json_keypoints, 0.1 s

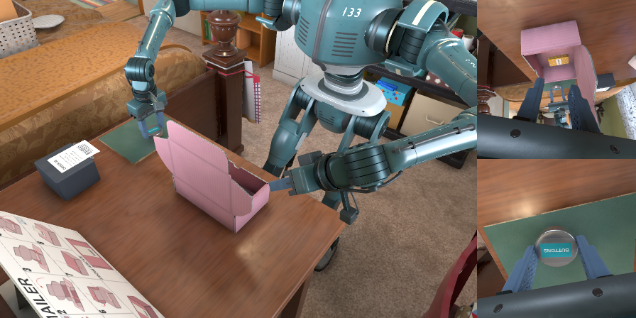R 509 -328 47, -2 -1 -100, 100 4 -2, 52. L 537 182 189, 2 -71 -71, 93 -24 27, 33. Base. Camera 969 447 724, -54 -49 -68, -67 74 0
{"right": {"points": [511.4, -326.9, 166.9, 473.2, -329.8, 47.6, 545.0, -326.7, 46.2]}, "left": {"points": [534.5, 266.6, 274.2, 561.6, 175.2, 196.6, 512.2, 188.2, 182.2]}, "base": [0.0, 0.0, 0.000]}

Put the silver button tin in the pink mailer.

{"right": {"points": [513.6, -290.1, 201.7, 476.5, -293.0, 82.6, 545.5, -289.9, 81.0]}, "left": {"points": [534.1, 267.0, 274.8, 561.3, 175.6, 197.4, 511.9, 188.5, 182.9]}, "base": [0.1, 0.0, 0.000]}
